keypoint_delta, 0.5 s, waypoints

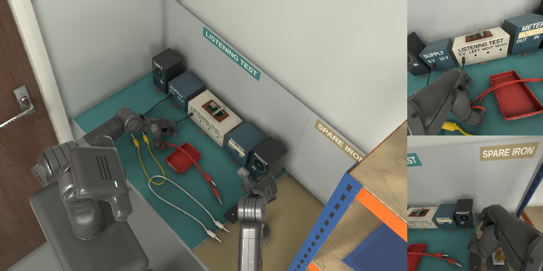R 223 1310 731, -29 77 57, 89 0 45, 10, tips 18 29 107, 18 65 108, 6 43 74, -10 40 66, -22 39 60. L -54 1490 992, 33 91 -24, -59 0 -81, 37, tips 15 -12 113, 15 -83 114, 6 -44 74, -10 -40 66, -21 -39 60. Base. Camera 2311, 4 82 57, 100 -5 0

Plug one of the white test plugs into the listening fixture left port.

R500500500496500498504500502t500500499i500500500m500500501r500500500l501500501 L494494492498500497504500504t500500500i500499500m500500500r500500500l500500499 B500500500
